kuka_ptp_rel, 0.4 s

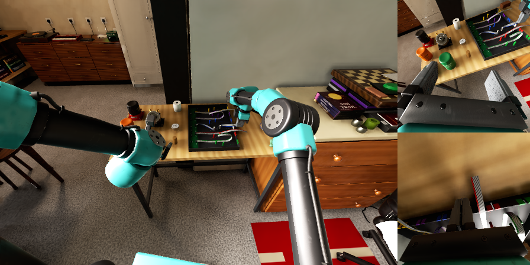R joints -12 63 60 -18 62 106, 797 -109 880, 0 7 -100, -100 -8 0, 2. L joints -20 3 146 48 -41 109, 433 225 1071, 89 3 -46, -15 -92 -36, 94. Camera 51 12 1505, 71 11 -69, 15 -99 0

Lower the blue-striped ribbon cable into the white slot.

R: PTP_REL {A1 1.53, A2 0.61, A3 -0.61, A4 5.47, A5 -1.77, A6 -4.08}
R: GRIP(0.0)
